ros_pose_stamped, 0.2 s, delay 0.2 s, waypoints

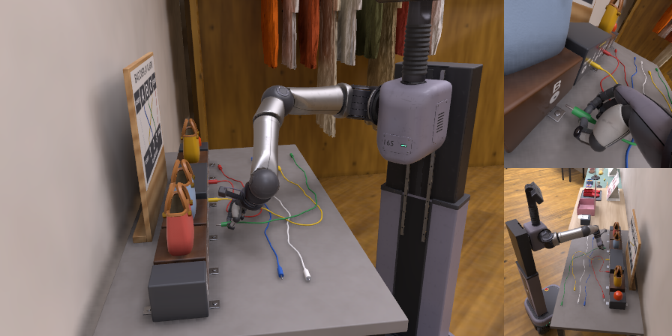R 552 -243 31, 33 -27 -90, -64 -77 0, 2, tips 15 28 90, 16 47 92, 5 38 53, -8 36 47. Base. Camera 1209 509 562, -66 -66 -35, -70 72 -4
pose: {position: {x: 0.5524, y: -0.2432, z: 0.0313}, orientation: {x: 0.917, y: -0.334, z: 0.205, w: 0.075}}
gripper: {position: 0.0021}
thumb: {thumb_x: 0.0149, thumb_y: 0.0279, thumb_z: 0.0903}
index: {index_x: 0.0156, index_y: 0.0472, index_z: 0.0918}
middle: {middle_x: 0.0054, middle_y: 0.0380, middle_z: 0.0529}
ring: {ring_x: -0.0083, ring_y: 0.0364, ring_z: 0.0471}
base: {forward: 0.0000, left: 0.0000, turn_left: 0.000}

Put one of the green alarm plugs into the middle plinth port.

pose: {position: {x: 0.5633, y: -0.2506, z: 0.0335}, orientation: {x: 0.912, y: -0.331, z: 0.227, w: 0.083}}
gripper: {position: 0.0000}
thumb: {thumb_x: 0.0158, thumb_y: 0.0334, thumb_z: 0.0881}
index: {index_x: 0.0167, index_y: 0.0411, index_z: 0.0886}
middle: {middle_x: 0.0054, middle_y: 0.0378, middle_z: 0.0533}
base: {forward: 0.0002, left: -0.0001, turn_left: 0.001}
